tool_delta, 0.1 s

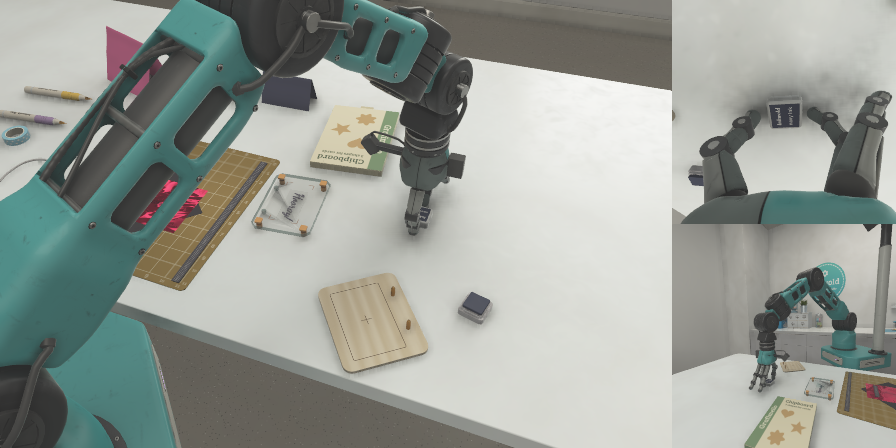R 109 608 646, 0 100 0, 36 0 93, 47, tips 0 -32 121, 19 82 112, 0 30 123, -19 82 112. Camera 623, -2 70 72, 100 3 0

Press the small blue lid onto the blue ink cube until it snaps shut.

R500500501500500500497t500502500i500504496m500498500r500504496
